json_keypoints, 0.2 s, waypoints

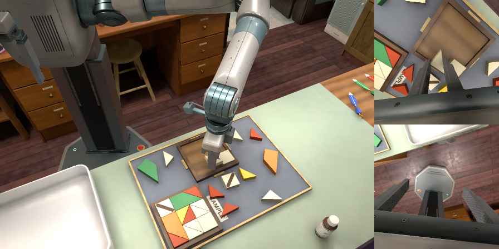R 362 23 319, 0 0 -100, 0 -100 0, 128. L 459 545 61, 0 0 -100, -93 36 0, 29. Base. Camera 923 447 776, -65 3 -76, 4 100 0
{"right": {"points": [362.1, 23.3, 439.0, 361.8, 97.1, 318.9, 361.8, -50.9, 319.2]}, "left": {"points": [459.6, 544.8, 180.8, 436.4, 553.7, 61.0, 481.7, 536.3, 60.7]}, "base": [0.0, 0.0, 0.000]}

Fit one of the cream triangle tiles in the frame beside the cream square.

{"right": {"points": [362.0, 23.2, 439.1, 361.7, 97.0, 319.0, 361.7, -51.0, 319.2]}, "left": {"points": [460.7, 544.7, 176.9, 441.2, 552.2, 57.0, 479.2, 537.6, 56.8]}, "base": [0.1, 0.0, 0.000]}
